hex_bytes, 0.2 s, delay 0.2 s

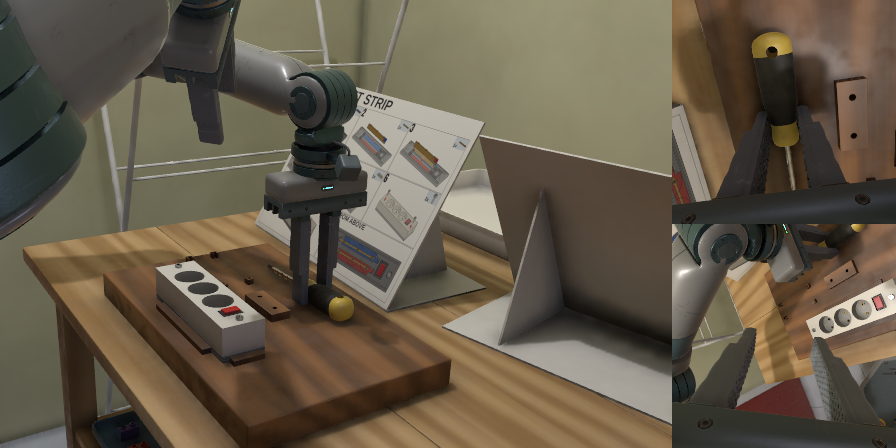R -118 144 789, -3 72 69, -11 69 -72, 56. L -14 413 929, -1 100 1, -83 0 -56, 26. Base. Camera 463, 1 32 95, 100 -5 0

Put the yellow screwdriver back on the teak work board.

8008008008008008009098038007FC8008008008F2800800800
